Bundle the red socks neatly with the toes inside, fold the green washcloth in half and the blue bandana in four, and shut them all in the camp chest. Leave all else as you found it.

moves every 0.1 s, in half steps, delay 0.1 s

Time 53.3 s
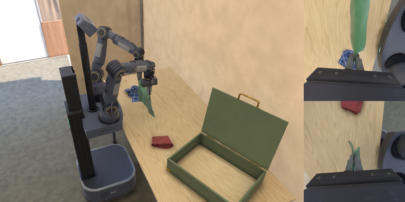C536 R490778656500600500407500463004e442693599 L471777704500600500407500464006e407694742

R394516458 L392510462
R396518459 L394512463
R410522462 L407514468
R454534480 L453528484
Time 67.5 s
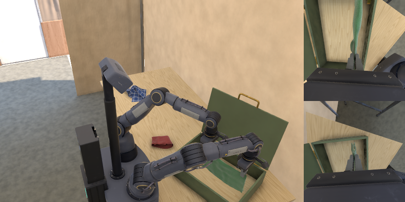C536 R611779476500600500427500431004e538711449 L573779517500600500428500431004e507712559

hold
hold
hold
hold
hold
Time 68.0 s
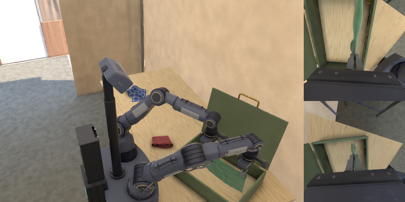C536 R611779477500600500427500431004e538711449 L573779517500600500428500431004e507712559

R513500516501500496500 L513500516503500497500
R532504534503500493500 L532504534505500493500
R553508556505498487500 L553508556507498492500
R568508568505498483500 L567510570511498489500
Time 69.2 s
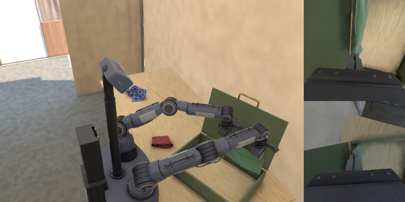C536 R648787513527596510431527433004e559731473 L610787553519596518430527434004e521731560

R520590521502500494500 L521590523503500497500
R505586504 L505586504
R480574481494500504500 L479574483496500505500
R458552464489500511500 L457552463489500511500
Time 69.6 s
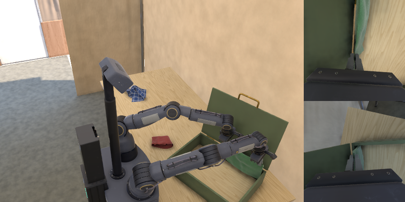C536 R652806516529595510432528433004e564741477 L614806557520596520430529434004e526740562

R447534455482502519500 L447536455480500518500
R446530452478502523500 L446530452476500523500
R442540451482502519500 L444542452482500519500
R438558445 L437558447
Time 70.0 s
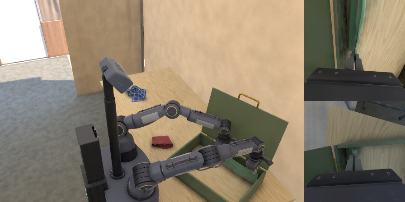C536 R642814507517599498428511431004e563740474 L604814547508599507428510432004e525739564

R439566443501500498500e486474432 L436566444503500499500
R446566452510498491500e483478429 L444566452508500490500
R455562463513498488500 L455562461512500487500
R464550471512500487500 L466550471512500487500
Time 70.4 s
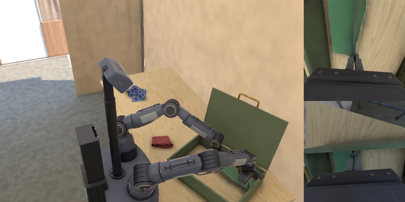C536 R631829496519598500429514431004e560734462 L592829536510599510428514432004e523735561

R472542478511500489500 L472542478509500488500
R477534482510500491522 L478534485508500490522
R487518490507500494500 L488520491505500493500
L494506498
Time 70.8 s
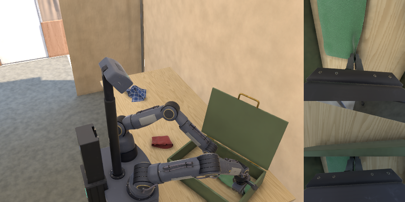C536 R626837491526596508430524433004e558732455 L588837532517597516429524433004e522733553

hold
hold
R497498501
R496496500498500499500 L496496499
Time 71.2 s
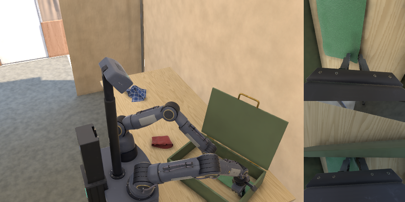C536 R626838491527596508430525433026e558732454 L588838532518597517430525433026e521733552

R491492496494500504500 L491492494496500505500
R487486490489500511500 L485488490491500512500
R481490484484502517500 L480492486484500517500
R475500481481502520500 L478502480479500520500
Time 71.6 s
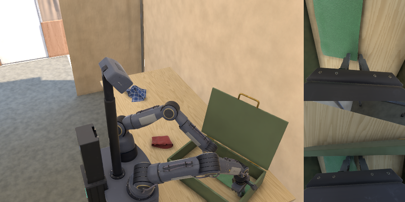C536 R624836489522598503429518432026e558731455 L586836530513598512428518433026e522733553

R479514483482502519500 L479514483482500519500
R486514488486502514500 L484514487485500516500
R490492492493500508500 L490492494
R494460498497500503500 L494460498
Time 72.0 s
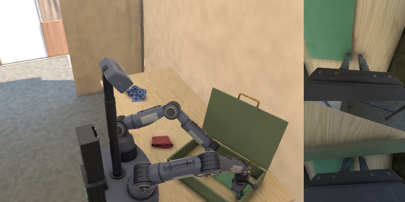C536 R620839486510599491427501432026e560734459 L582839526500600500427500431026e524737559

R497428501 L497430501
R499412504 L499412504
R503400508 L503400508
R504396512 L504396510e480468518
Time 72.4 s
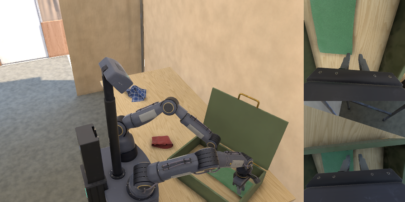C536 R620824486509599491427500431026e556727458 L582824527500600500427500431026e521731561

R487402527502504501500 L495402524
R466416542502510501540 L477418542500502500540
R440450558502516501540 L456452556500502500540
R421478569504520501540 L442480565499502502540
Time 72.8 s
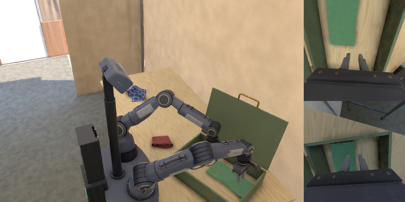C536 R617805493509599491424501435026e550719459 L580805533501600500427501432026e515722567

R413494571504520501540 L438494568499502502540
R413496571504522501540 L438496568500502500540
R411496572504522501540 L437496567500502500540
R411496572506520502530 L437496567502502501540
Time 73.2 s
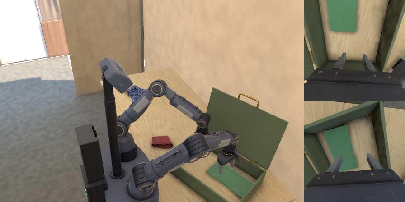C536 R599804508507600493415502448083e543712463 L567804547501600500426500433059e505712578

R410496574506520502500 L436496569502502501540
R410496574506522502500 L436496569
R413496571504522501500 L438496568
R413496571504520501500 L439496566
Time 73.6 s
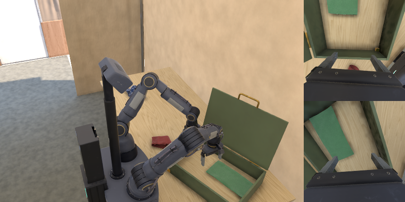C536 R580803523505600495408503461106e538707469 L554803561501600500425500434106e494705587

R413496573503520503500 L437496567500502500500
R411496572503522503500 L437496567
R411496572503522503500 L437496567500502500500
R414496569506520502500 L437496565499502502500
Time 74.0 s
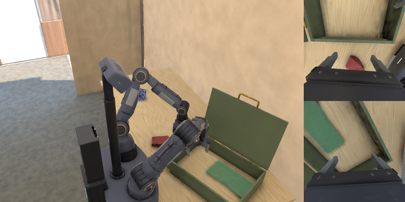C536 R562802538503600497403502476106e535704476 L542803575501600500424501435106e481700594

R414496569506520502500e492498542 L437496565
R418496566503520503500e491500544 L443496561502502501500
R434498551501516503500 L455498549
R452498539502512501500 L464498535
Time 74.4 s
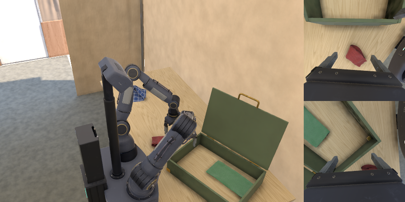C536 R545802552501600499400500491106e532703485 L529802589500600500423500436106e468697598

R475498520 L480498518
hold
R499498497502500501500
L499498497500500500500
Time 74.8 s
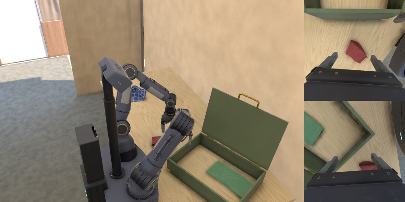C536 R540802556501600499400501495106e530703490 L526802592500600500423500436106e463697599

L498498499
hold
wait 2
R501500498 L499498497
R501500496 L500498496
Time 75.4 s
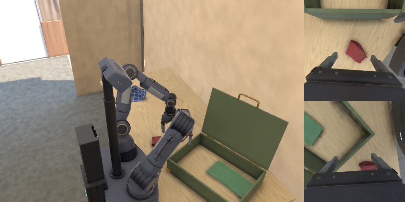C536 R540802556500600500400500495106e530703489 L526802592500600500423500436106e463697599

hold
hold
hold
hold
B500503500
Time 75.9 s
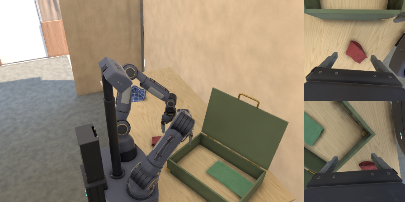C536 R541802556500600500400500495106e530703489 L526802592500600500423500436106e463697599

B500508500
B500515500
B500521500
B500527500
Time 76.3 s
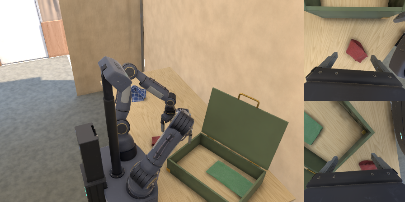C536 R540802558500600500400500495106e529703492 L525802594500600500423500436106e462697602

B500533501
B500539501
B500544501
B499549500
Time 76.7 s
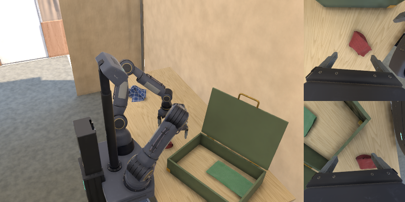C536 R534802571500600500400500494106e524703505 L520802607500600500423500436106e457697614

B499554501
B500557501
B500561501
L500500500 B500565501
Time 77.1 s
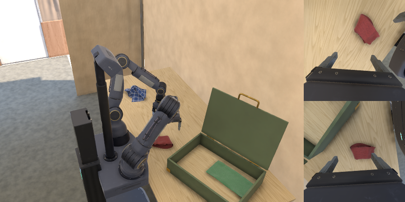C536 R526802592500600500400500494106e516703525 L511802628500600500424500435106e448697635

B500568501
B500571501
B499574501
B499573501
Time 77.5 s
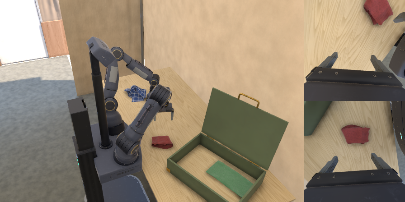C536 R515802618500600500400500494106e505703552 L500802655500600500424500435106e437697662

B500576501
B500578501
B500576501
B499575501
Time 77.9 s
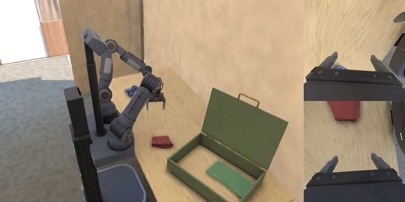C536 R502802648500600500400500494106e493703582 L487802684500600500424500435106e424697691

B499574501
B500573501
B500572501
B500568501
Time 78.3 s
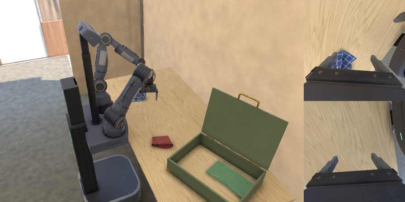C536 R490802677500600500400500493106e480703611 L475802713500600500424500435106e412697719

B499565501
B500562501
B500557500
B500552500
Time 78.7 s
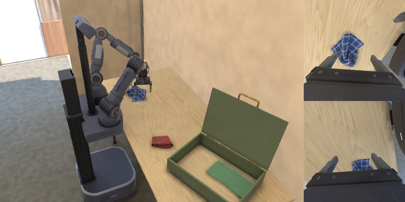C536 R479802703500600500400500493106e470703637 L464802739500600500424500435106e401697745

B499548501
B500543501
B500538501
B500532500
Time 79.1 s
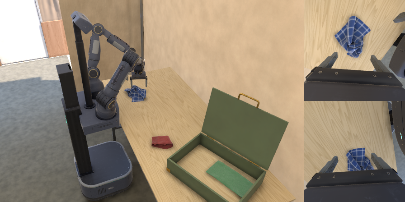C536 R470802722500600500400500493106e462703655 L455802758500600500424500434106e393697764

B500526500
B500519500
B500514500
B500508500
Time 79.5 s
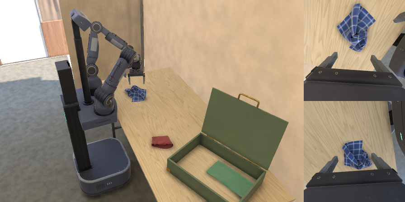C536 R466802733500600500400500493106e457703666 L451802769500600500425500434106e388697774

hold
hold
hold
hold
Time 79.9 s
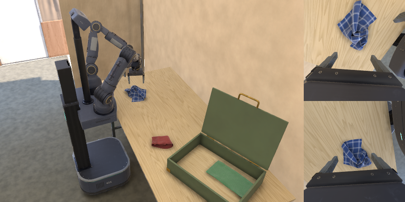C536 R465802734500600500400500493106e456703668 L450802770500600500424500434106e387697776

hold
R499500497500508500460 L503500497500504500460
R497502497500516500460 L508502497500508500460
R497504497501524498460 L512504496500512500460
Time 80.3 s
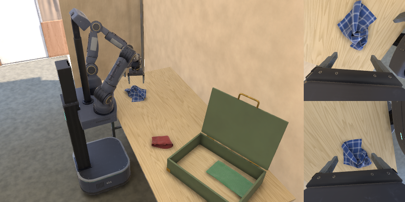C536 R465802734500600500400500495106e456703668 L451802770500600500424500435106e388697776

R497506497501530498460 L515506495500516500500
R495506496501536498460 L517506496498518499460
R495508496501538498468 L519506497498520499460
R495508496501538498500 L519506495498520499473
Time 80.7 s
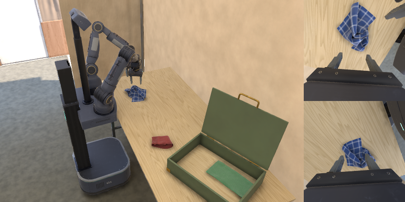C536 R465803734501600500401501516066e454702669 L454804770500600499417500444067e391698778

R497508497500538500500 L519508495500520500500
R497506497500538500500 L519508497500518500500
R496506498503536499500 L517506496498518499500
R494506498503538499500 L519506495498520499500
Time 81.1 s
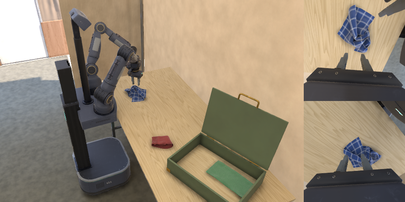C536 R464805734502600499409502542040e452701671 L458805770500600499410499456040e396700779

R495506496501536498500 L519506495500520500500
R496508494501536498500 L519508497500520500500
R495508496501538498500 L519506497499518497500
R495506496503538499500 L518508494498518499500
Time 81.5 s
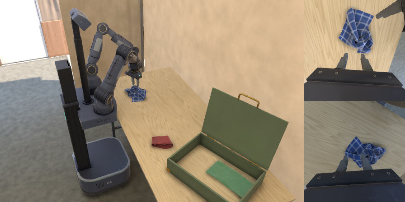C536 R464807733503600500424502565040e450700672 L462807769499600498405499470040e400702780

R494506498503538499500 L519506495498520499500
R497506497501536498500 L519506497500520500500
R495508496501538498500 L519506497499518497500
R495508496503538499500 L519508495499518497500
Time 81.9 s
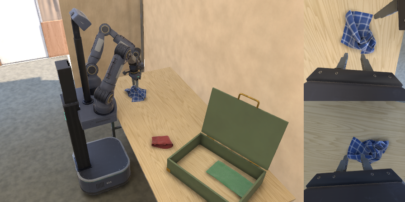C536 R463809733504600500445502584040e447700674 L467809769499600497401499483040e404705782

R497506497503538499500 L519508495498520499500
R497506497503538499500 L519508495500520500500
R494512498503536499500 L519510497500518500500
R492532499500536500500 L521526491499518497500
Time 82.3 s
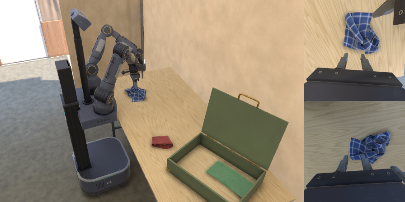C536 R463810732504600500470501596040e444699676 L471811768499600496400499497040e408708783

R492554503500532500500 L520550489499516497500
R491576507503520499500 L517572485500512500500
R490588509503510499500 L513584484500506500500
R491578507 L508572486
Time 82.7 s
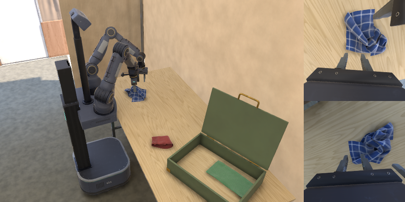C536 R461821733505600500492500600040e444703685 L475820766499600495400500509040e416714784

R491558505 L503552488
R495528502 L501526492
hold
hold
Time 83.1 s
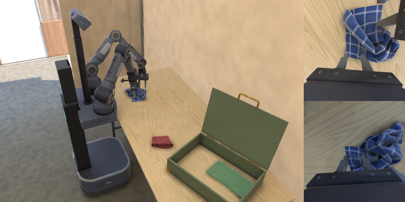C536 R460834735505600500493500600040e445709694 L477832764499600495400500509040e423719784

R498498499500500500500
R498500499 L498500499
R499510497500500494500 L498514499493500501500
R500522496502500486500 L496530498487500501500
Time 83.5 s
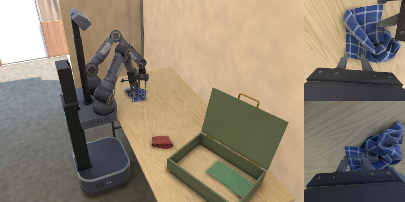C536 R460834735505600500494500600040e445709694 L477833764500600495400500509040e423720784

R498532495500500485500 L496538498485500500500
R498534495500500489500 L498540499489500500500
R500536496500500494500 L501538498
R502532496502500496490 L499532497497500501490
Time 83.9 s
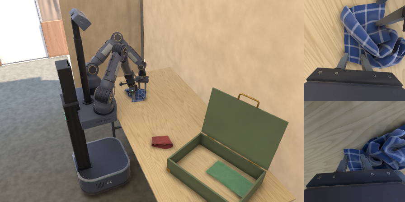C536 R460841734514599501494500600040e439712702 L476841764499599485400500509040e425726790

R498520499 L496520498
R498506499500500500481 L496506500500500500490
R499508502
R500508500497500501490 L494508500500500500490
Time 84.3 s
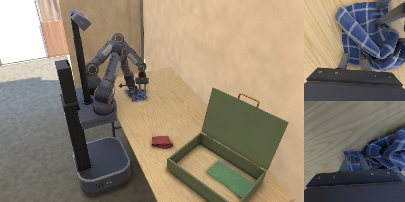C536 R460844735515599502494499600022e438714705 L476844764499599485400500509031e426729791

R499508497497500501490 L494508500500500500490
R499508497498500499491 L492508499502500501490
R499508497498500499495 L492508499502500501490
R499506497498500499495 L492506499500500500490
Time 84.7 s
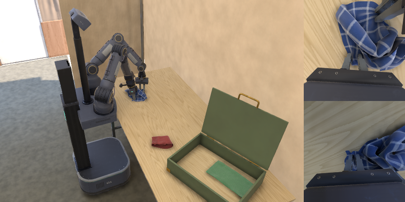C536 R460844736515599502493499600004e438714705 L476844764499599485400500509020e426728790

L494506500499500502490
R500504496 L494504498499500502494
L496502498500500500495
R500502496
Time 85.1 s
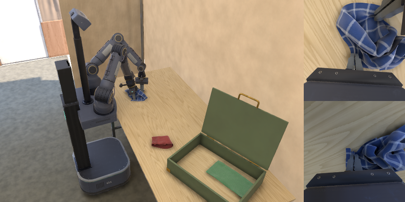C536 R460844736515599502493499600002e438714705 L475844764499599485400500509002e426728790

hold
hold
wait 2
R500482496497498501500 L496480498
R502458494497496501500 L498458499
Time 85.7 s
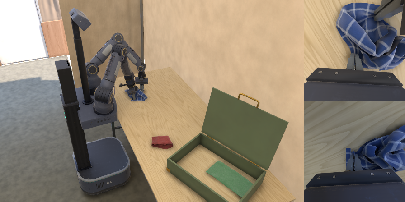C536 R460843736515599502493499600002e438714705 L475844764499599485400501509002e425728791

R507428494498494499500e511456444 L504428500502498501500
R510408491498490499500e511450427 L509408499
R515398489497486501500e511450418 L514396502502496501500
R518396488497482503500 L516394504
